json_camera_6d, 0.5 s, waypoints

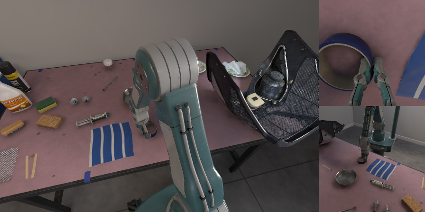R -84 127 773, 0 67 74, -90 32 -29, 3. Camera 1480, 0 -66 -75
{"arm": {"position": [-0.084, 0.127, 0.773], "rotation": [0.429, 0.674, -0.602, -0.904, 0.317, -0.288], "gripper": 0.003}}

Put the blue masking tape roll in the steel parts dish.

{"arm": {"position": [-0.098, 0.063, 0.753], "rotation": [0.428, 0.674, -0.602, -0.904, 0.316, -0.289], "gripper": 0.000}}
